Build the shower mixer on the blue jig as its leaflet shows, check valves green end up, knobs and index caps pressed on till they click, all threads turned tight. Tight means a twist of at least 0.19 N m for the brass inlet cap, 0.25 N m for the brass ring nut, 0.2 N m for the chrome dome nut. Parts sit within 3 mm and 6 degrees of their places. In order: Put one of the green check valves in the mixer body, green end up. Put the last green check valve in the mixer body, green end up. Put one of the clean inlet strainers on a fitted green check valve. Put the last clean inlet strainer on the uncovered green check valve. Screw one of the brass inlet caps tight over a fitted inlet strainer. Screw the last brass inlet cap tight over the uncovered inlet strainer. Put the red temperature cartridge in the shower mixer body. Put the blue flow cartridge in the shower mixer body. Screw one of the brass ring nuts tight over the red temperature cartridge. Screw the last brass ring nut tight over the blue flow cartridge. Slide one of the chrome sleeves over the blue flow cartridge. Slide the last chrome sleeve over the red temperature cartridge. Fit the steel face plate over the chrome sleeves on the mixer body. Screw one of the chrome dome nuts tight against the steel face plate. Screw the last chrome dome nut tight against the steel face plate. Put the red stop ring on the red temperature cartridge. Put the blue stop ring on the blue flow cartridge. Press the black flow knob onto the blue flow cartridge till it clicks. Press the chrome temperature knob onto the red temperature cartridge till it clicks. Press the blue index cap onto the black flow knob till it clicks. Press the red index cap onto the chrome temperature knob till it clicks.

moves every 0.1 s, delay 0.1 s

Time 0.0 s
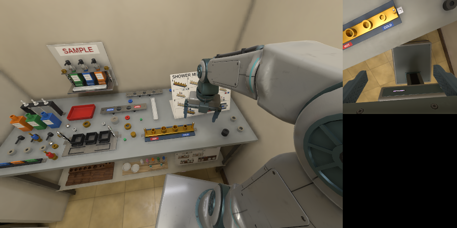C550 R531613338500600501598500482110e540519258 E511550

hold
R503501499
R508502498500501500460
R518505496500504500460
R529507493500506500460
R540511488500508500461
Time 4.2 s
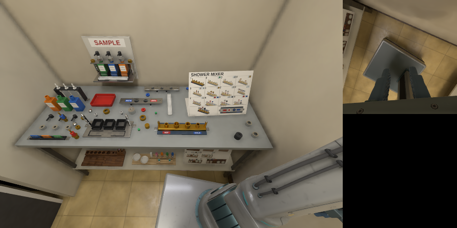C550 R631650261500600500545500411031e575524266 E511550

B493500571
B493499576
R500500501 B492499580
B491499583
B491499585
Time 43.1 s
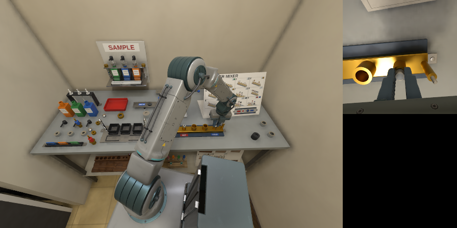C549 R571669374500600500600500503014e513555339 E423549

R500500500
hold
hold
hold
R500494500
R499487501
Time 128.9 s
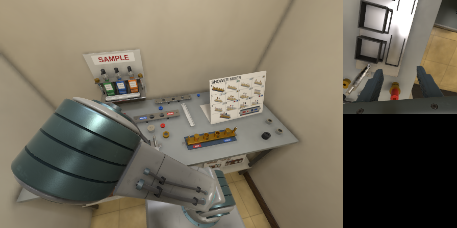C549 R427653313500600500555500417055e475537268 E488549

R456507487500477501500
R463507489500482501500
R475506492500488500500
R485504495500492500500
R493503498
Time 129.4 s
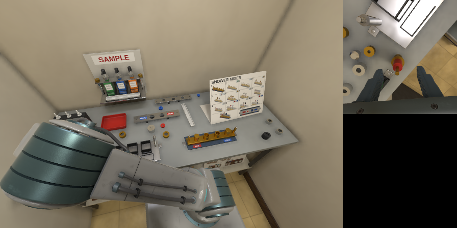C549 R406657307500600500582500442055e465546267 E488549

hold
hold
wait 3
R500499501
hold
hold
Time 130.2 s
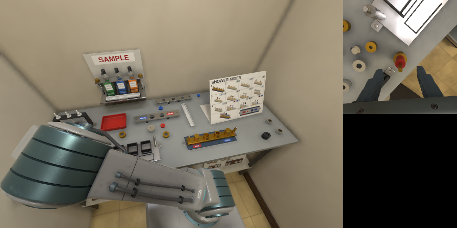C549 R404657306500600500584500445055e464547268 E488549

hold
R501502498
R501507497
R500516497
R500524499
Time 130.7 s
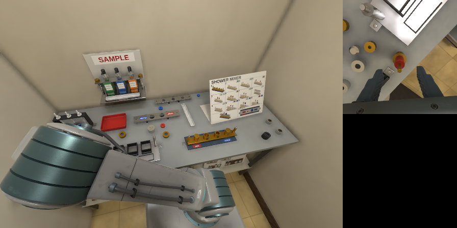C549 R404659306500600500584500445055e463547268 E488549

R500528500
R500527500
R500523500
R501518500
R500509500
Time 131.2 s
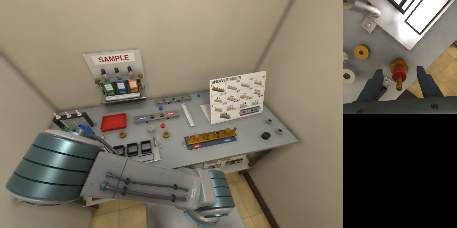C549 R404672306500600500584500445055e457553269 E488549

R501503500
hold
hold
R500500500500500500460
R500500500500500500460
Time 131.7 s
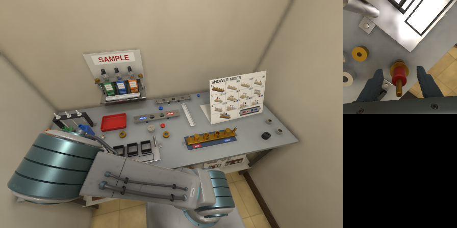C549 R404674306500600500584500445054e456554270 E488549

R500500500500500500460
hold
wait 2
R500494500
R502487501
R510480503500498500500
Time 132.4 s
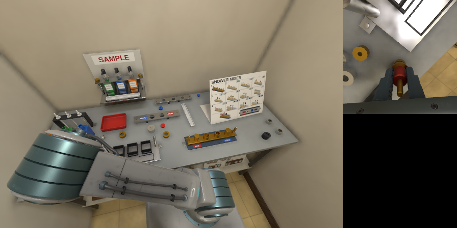C549 R404673306500600500584500445021e457554270 E488549

R521476507500497500500
R535475512500495500500
R548475516500493500500
R556477519499492500500
R559479520499491500500e538472511
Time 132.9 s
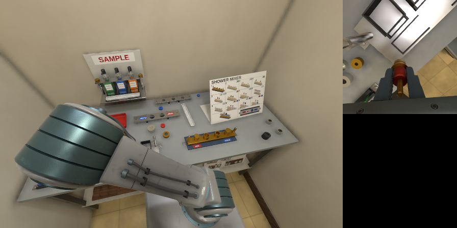C549 R420661311499600500588501453021e468542272 E488549

R560482520500491499500e538475510
R560484520500491499500e539477511
R561486521500491499500
R561487521500491500500
R561488520500491500500
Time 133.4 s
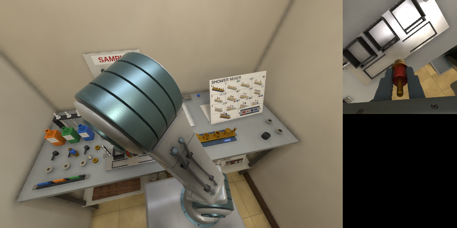C549 R452652322499600500595501468021e489529278 E488549

R562489520500491499500
R562490521500491499500
R561491521500491499500
R561492521500491499500
R562494522500490499500
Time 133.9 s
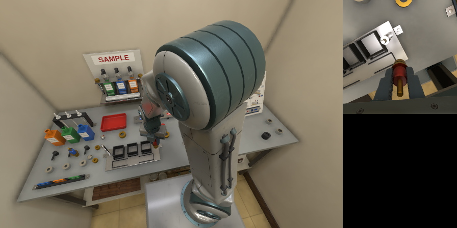C549 R484647332499600500599501484021e510522283 E488549

R562495522501490500500
R563496522501491500500
R563497522500491499500
R562499522500491499500
R562502523500491499500e494504519
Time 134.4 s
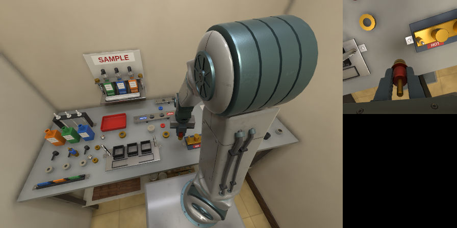C549 R516645343499600500600501501021e522521285 E488549

R563505522500491499500
R561509522500491499500
R557513520501492499500
R547518517501493499500
R534521512500495499500
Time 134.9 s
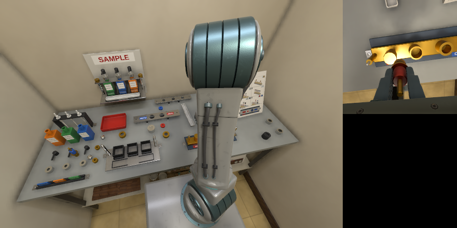C549 R547650353499600500599501517021e520524300 E488549

R520520507500497499500
R509516504
R503508501
R500502500
hold
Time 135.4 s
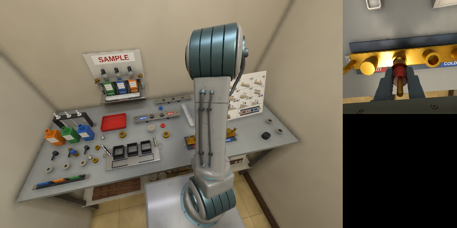C549 R554658356500600500598500520021e521529313 E488549

hold
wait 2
R500504500
R500508500
R500511500
R500512500
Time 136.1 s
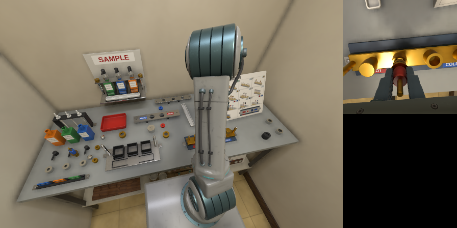C549 R554660356500600500598500520021e522530314 E488549

R500513499
R500513500
R500511500
R500508500
R500504500
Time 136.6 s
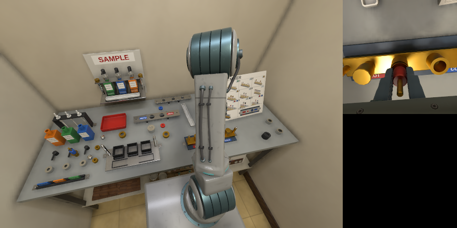C549 R554666356500600500598500520021e523533320 E488549

R500501500
hold
hold
R500500500500500500523
hold
hold
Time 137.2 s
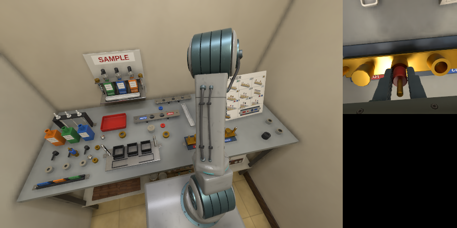C549 R554667356500600500598500520039e523534321 E488549

hold
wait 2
R500494500
R500486500e494494489
R500474500e492489479
R499466500e494485471
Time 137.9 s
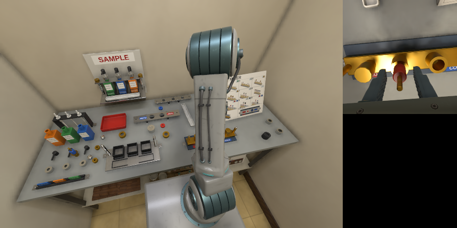C549 R554663356500600501598500520044e522532319 E488549

R496467499e496486470
R491474498500500500511
R477480497
R462483495
R448486492
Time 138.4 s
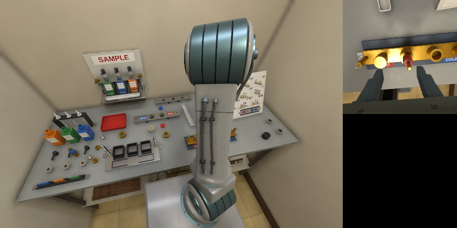C549 R547649355500600501598500520055e520526304 E488549

R439489492
R435492491
R434494491
R434496491
R433497491
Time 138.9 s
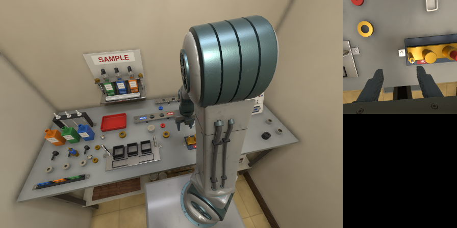C549 R515644351501600501598499520055e517522290 E488549

R433498491
R433499491e475504496
R433500491e470506497
R433500491e469508497
R433501491e468510498
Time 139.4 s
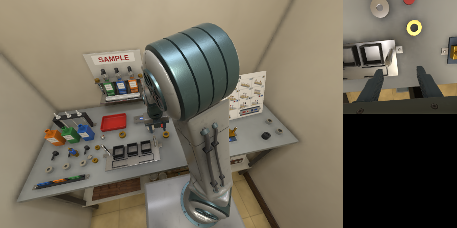C549 R480643346501600501598499520055e506524287 E488549

R433501491e467512498
R433502491e466514498
R434503491e465516498
R434504492e464518498
R434504491e463520498
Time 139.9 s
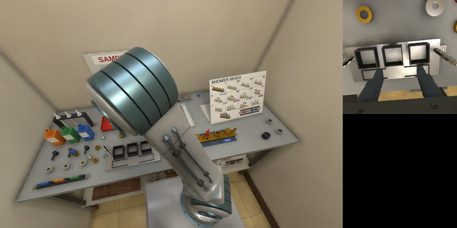C549 R445644341500600500598499520055e488530286 E488549

R434504491e463523497
R434505491e464526498
R434506491e464529499
R434506492e464532500
R434507491500499501500e464535502
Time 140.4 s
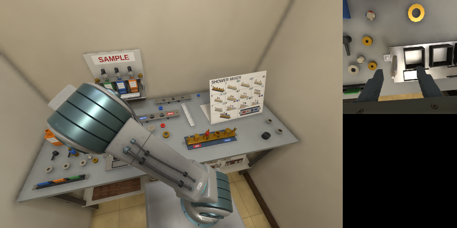C549 R410646336501600500598499520055e469543284 E488549

R434509491e465540504
R435511492e466546506
R437512492e467551509
R444514493e471552511
R454515495
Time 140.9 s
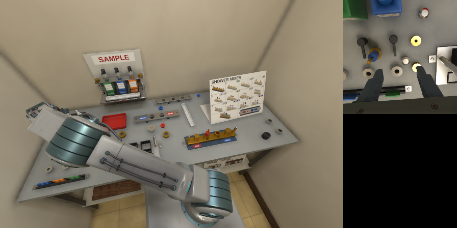C549 R376651331500600500598500521055e450566287 E488549

R470515497
R484512500
R495506500
hold
hold
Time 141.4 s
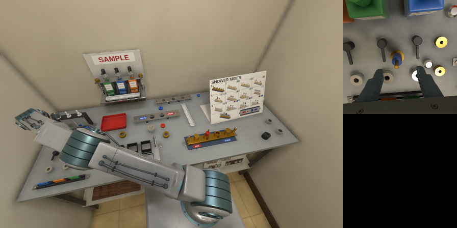C549 R365657330500600500598500521055e443583291 E488549

R500500501
hold
hold
R498500501
R496501502
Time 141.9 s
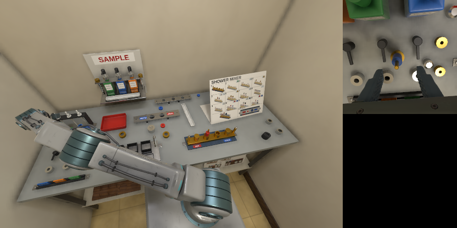C549 R365657330500600500598500521055e443583291 E488549

R496503503
R498505502
R499514501
R500522500
R500527500
